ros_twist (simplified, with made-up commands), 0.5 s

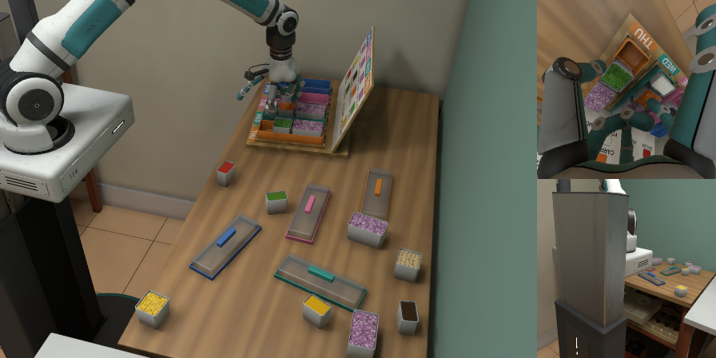R 446 523 127, 2 5 -100, 9 99 5, 79, tips 0 -57 146, 110 -36 130, 25 35 146, -25 35 147, 20 7 94. Base. Camera 804 -770 954, -22 74 -64, 95 30 2

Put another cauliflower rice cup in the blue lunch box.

twist: {linear: {x: 0.132, y: -0.228, z: 0.018}, angular: {x: 0.00, y: 0.00, z: -0.52}}
gripper: {position: 0.080}
thumb: {thumb_x: 0.000, thumb_y: 0.000, thumb_z: 0.000}
index: {index_x: 0.000, index_y: 0.000, index_z: 0.000}
middle: {middle_x: 0.000, middle_y: 0.000, middle_z: 0.000}
ring: {ring_x: 0.000, ring_y: 0.000, ring_z: 0.000}
little: {little_x: 0.000, little_y: 0.000, little_z: 0.000}
cmd_vel: {linear: {x: 0.000, y: 0.000}, angular: {z: 0.000}}
